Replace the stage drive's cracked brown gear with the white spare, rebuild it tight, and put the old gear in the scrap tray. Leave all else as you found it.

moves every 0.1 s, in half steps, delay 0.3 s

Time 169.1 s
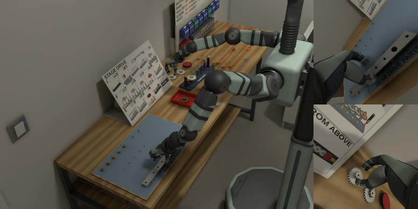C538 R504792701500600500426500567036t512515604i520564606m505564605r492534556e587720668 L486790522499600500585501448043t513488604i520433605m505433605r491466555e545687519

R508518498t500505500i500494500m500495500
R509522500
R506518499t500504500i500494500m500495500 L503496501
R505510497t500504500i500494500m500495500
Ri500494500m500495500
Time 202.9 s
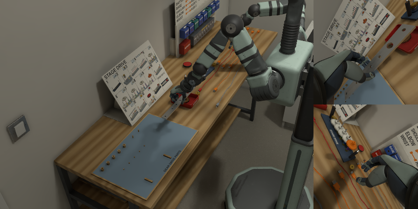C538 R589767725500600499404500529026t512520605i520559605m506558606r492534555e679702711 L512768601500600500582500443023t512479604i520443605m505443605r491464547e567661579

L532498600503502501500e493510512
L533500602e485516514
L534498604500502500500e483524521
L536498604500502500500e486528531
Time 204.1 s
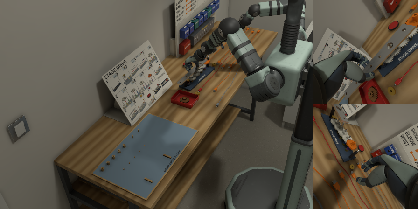C538 R589768725500600499404500529026t512520605i520559605m506558606r492534555e679702711 L534768669500600499580500440023t512479604i520443605m505443605r491464547e567676600

Le500504504
hold
hold
hold
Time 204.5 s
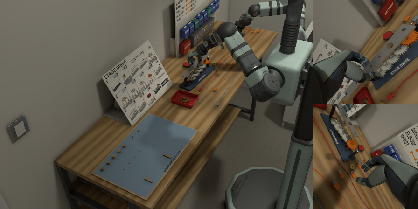C538 R589768725500600499404500529026t512520605i520559605m506558606r492534555e679702711 L539768681500600500580499440023t512479604i520443605m505443605r491464547e567683606

L500498496
R500498496 L501498493
hold
hold
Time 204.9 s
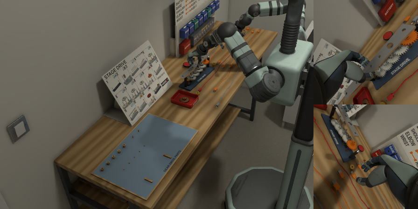C538 R589768725500600499404500529026t512520605i520559605m506558606r492534555e679702711 L538768681500600500580500439023t512479604i520443605m505443605r491464547e567683606

hold
hold
Le490512502
Le470524497
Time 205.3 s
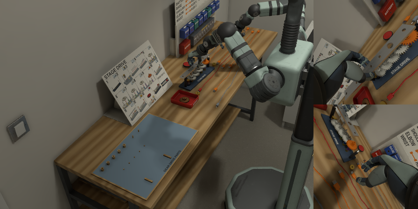C538 R588768725500600499404500529026t512520605i520559605m506558606r492534555e678702711 L538768681500600500580500439023t512479604i520443605m505443605r491464547e567683606

L501498497e457534494
R500498496 L500500496t502488497i499505499m501507497e457536494
Le461540497
Le463544498
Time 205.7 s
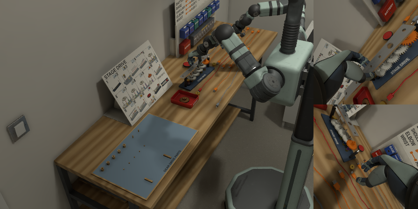C538 R589768725500600499404500529026t512520605i520559605m506558606r492534555e679702711 L539768681500600500580500439023t512479604i520443605m505443605r491464547e564685605

Le466548498
Le471550500
L501500497e477550502
L502500499e489534505
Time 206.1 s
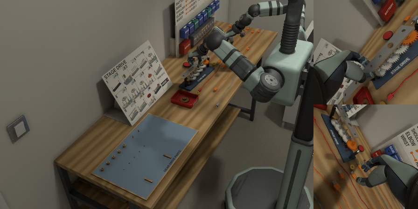C538 R589768725500600499404500529026t512520605i520559605m506558606r492534555e679702711 L538768681500600500580500440024t514479605i520443605m506443605r491464547e555692603

R503496496500498500500 L504498503498500501500e506508508
R503496496500496500500 L504496505
R503498496 L505496511t499487497
L514498538501502502500
